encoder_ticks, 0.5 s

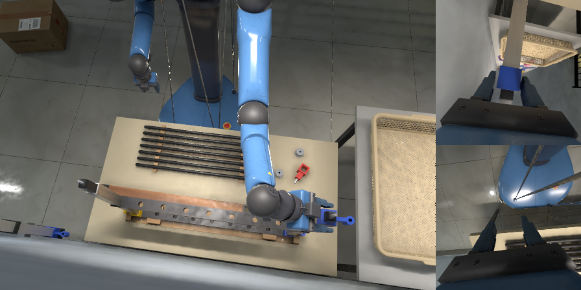R joints -5 -47 135 0 -92 0, 140 -209 737, -7 0 -100, -8 100 1, 54. L joints 7 61 64 -57 -105 56, 689 474 1169, -1 82 -57, -100 -1 0, 54. Torso joints 619. Base. Camera 820 217 2010, -33 -6 -94, -13 99 -2
1992,1512,3583,2052,1006,2051,54,2129,2747,2779,1396,853,2690,54,619,0,0,2048

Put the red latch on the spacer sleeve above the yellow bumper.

1995,1511,3583,2052,1007,2047,54,2101,2772,2786,1375,818,2674,54,619,0,0,2048
